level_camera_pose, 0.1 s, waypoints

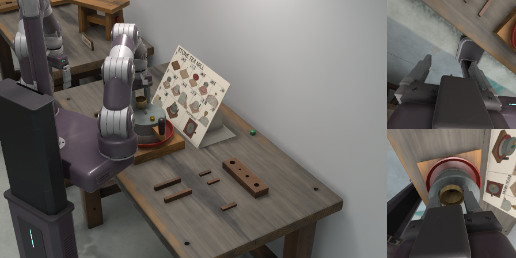R -211 1217 2043, 0 100 1, 86 -1 52, 53. L -544 1152 2096, 0 100 0, 81 0 -59, 94. Base. Camera 1395, 0 55 83, 100 0 0
R447804761500600501586499552053 L364788774500600500581500441094 B500500500

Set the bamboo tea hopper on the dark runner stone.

R447805761500600501586499552047
